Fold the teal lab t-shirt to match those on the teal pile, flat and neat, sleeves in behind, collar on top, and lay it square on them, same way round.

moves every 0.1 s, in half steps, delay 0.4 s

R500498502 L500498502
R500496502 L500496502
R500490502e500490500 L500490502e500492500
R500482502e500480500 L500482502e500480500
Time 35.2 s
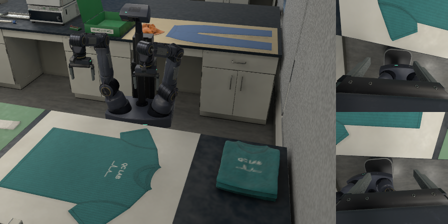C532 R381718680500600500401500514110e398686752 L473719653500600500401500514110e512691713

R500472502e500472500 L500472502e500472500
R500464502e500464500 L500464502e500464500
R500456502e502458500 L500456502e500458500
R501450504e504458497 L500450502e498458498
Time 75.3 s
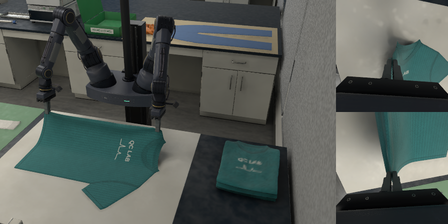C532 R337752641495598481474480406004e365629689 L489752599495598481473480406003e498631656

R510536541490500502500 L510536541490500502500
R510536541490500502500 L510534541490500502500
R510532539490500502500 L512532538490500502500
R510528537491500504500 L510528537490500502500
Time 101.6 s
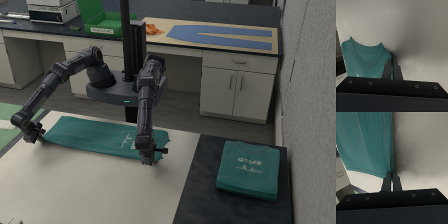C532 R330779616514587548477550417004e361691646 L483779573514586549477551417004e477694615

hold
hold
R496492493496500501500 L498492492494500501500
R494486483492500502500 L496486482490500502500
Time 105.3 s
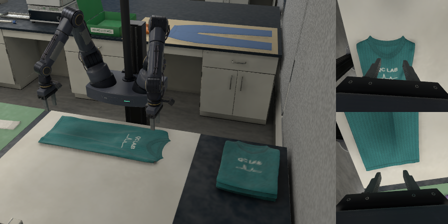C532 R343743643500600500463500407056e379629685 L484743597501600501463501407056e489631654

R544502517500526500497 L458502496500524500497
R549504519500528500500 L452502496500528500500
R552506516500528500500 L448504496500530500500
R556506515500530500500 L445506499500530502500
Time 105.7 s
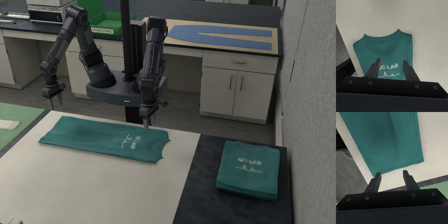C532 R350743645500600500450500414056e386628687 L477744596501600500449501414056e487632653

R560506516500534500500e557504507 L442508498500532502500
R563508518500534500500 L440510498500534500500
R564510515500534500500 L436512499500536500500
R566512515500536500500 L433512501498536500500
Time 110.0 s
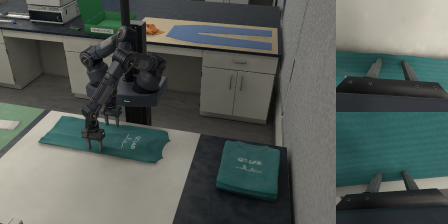C532 R422781653499600501404499527053e446657688 L406781597500600500404500527051e447666632

L500506502
R500504502
hold
L500504502
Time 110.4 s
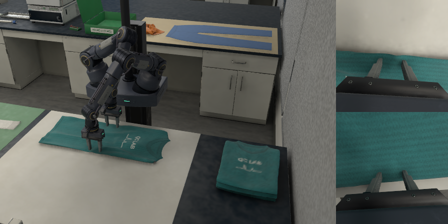C532 R422782653499600500404499527052e446657688 L406781597500600499404500527049e447666632

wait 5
R498502502500500500494 L500506502500500500495
hold
R498504502 L501504504500500500495
hold
hold
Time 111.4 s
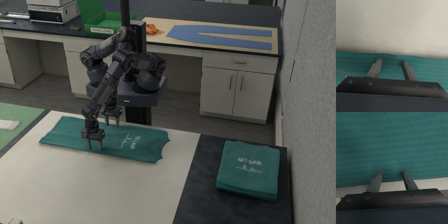C532 R422782653499600500404500527052e446657688 L406781597500600499404500527052e447666632

R500504502
R500504502500500500495 L500506502500500498494
hold
R498504502
L503504504
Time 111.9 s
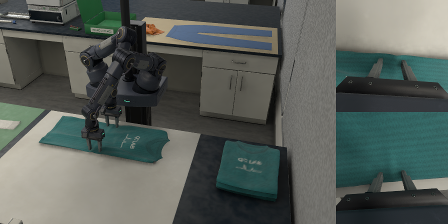C532 R422782653500600500404500527046e446657687 L406781597500600499404500527047e447666632

R498504502502500500495 L503504504500500500495
hold
L500506502
hold
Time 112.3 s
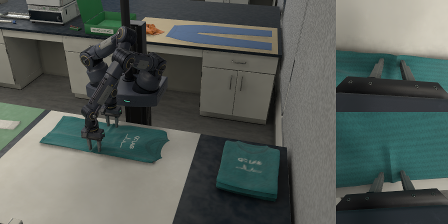C532 R422782653500600500404500527042e446657687 L406781597500600499404501527041e447666632

R498504502500500500495 L500506502502500500495
hold
L502504502
hold
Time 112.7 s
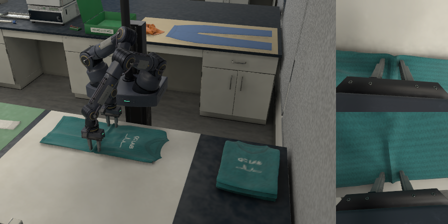C532 R422782653500600500404500527037e446657687 L406781597500600499404500527037e447666632

R498504502500500502494 L500506502500500500494
hold
hold
hold
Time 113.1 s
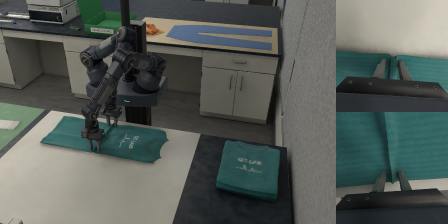C532 R422782653500600500404500527032e446657687 L406781597500600500404500527032e447666632

R500504502500500500495 L501504504500500500495
hold
L501506504
hold
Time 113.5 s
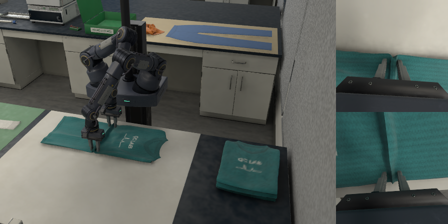C532 R421782653499600500404499527027e446657687 L406781597500600500404500527026e447666632

R498504502500500500494 L503506504500500498495
hold
hold
hold
hold
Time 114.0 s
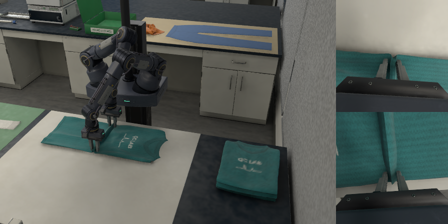C532 R422781653499600500404499527017e446657688 L406781597500600499404500527018e447666632

hold
R499504504500498500491 L500506502500500500491
R499504504500498500491 L500506502500500500491
R500504502502500500491 L501504504500500500491
L501506504502500500494
L502506502502500500495
R499504504500500500495 L503504504500500500495
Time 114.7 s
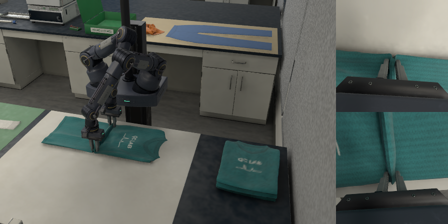C532 R421781653500600499404500526017e446656687 L406781597500600499404500527017e447666632

R499504504500500500495 L503506504500500500495
hold
hold
L500506502500500498500
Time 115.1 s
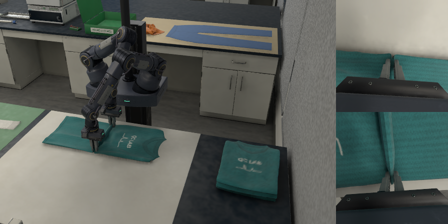C532 R422781653500600500404500527008e446656687 L406781597500600500404500527009e447666632

hold
hold
hold
hold
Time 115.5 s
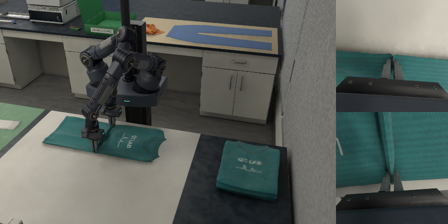C532 R422781653500600500404500527008e446656687 L406781597500600500404500527006e447666632

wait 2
Re487494488
Re463480471
Re444472458
Re443474459
Re445480462
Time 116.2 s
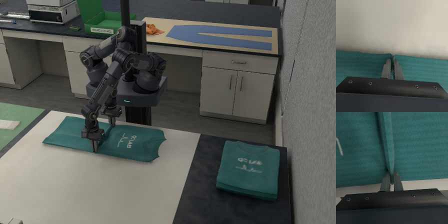C532 R422781653500600500404500526008e445656687 L406781597500600499404501527006e447666632

Re450486467
Re455490470
Re460494474
Re464496475
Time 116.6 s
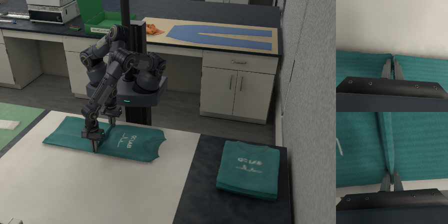C532 R422781653500600500404500527008e433650679 L406781597500600499404501527006e447666632

R498498502e472494485 L502498502
R499488504e484490499 L502490502
R501480504e492484510 L500480502
R501474504 L500474502
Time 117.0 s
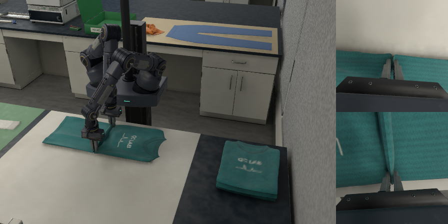C532 R422781653500600500404500527008e425647675 L406781597500600499404501527006e447666632

R500472502 L500472502
R500470500 L500470502
R500468502 L500466502
R500466502 L500464502
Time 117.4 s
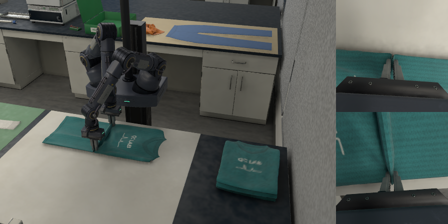C532 R422778653500600500404500527008e422644676 L406779597501600499404501527006e448663633

R500462502 L500460502502500500500
R500458502 L500458502
R500456502 L500454500
R501452504 L500452500
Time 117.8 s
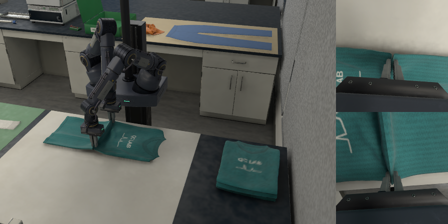C532 R421772653500600500404500527008e422639682 L406772597500600499404501527006e450659635

R501448504 L500448502
R498444502 L500444502
R500442502 L498440502
R501440504 L500438502
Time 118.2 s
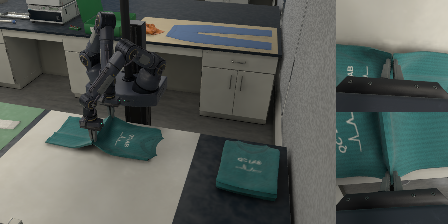C532 R422763653500600500404500527008e420634690 L406763597501600500404500527006e452654637

R501436504 L500436502
R501434504 L500434502
R501434504e479482545 L501432504
R501432504e478484543 L501430504
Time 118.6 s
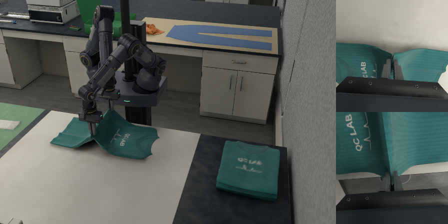C532 R422751654500600500404500527008e417628701 L406751597501600500404500527006e456648640

R501432504e474486540 L501432504
R500432502e471486537 L499432504
R501434504e472488532 L499432504
R501434504e473490530 L501434504
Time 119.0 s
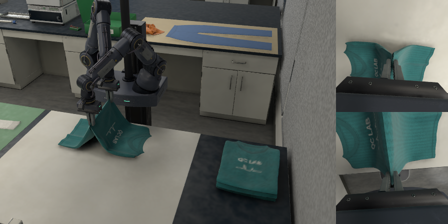C532 R422737654500600500404500527008e411623711 L406737597501600500404500527006e459643644

R501438504e475492526 L503438504
R501440504e476494523 L501440504
R501444504e477496519 L501442504
R501446506e479496517 L501444504
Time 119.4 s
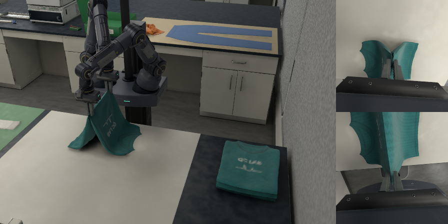C532 R422724654500600500404500527008e406621717 L406724598501600500404500527006e461639647

R501450504e482496514 L501450504
R503454504e486498511 L501454504
R503458504e487498509 L501458504
R501460504e489498508 L501460504
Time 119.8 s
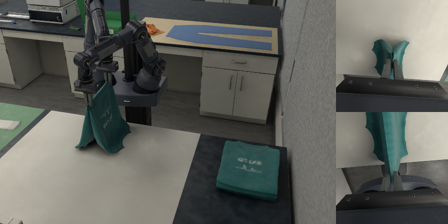C532 R422709655500600500404500527008e399619724 L406710598501600500404500527006e463636651

R501464504 L501464504
R501468504 L501466504
R501472504 L501470504
R501472504 L501472504
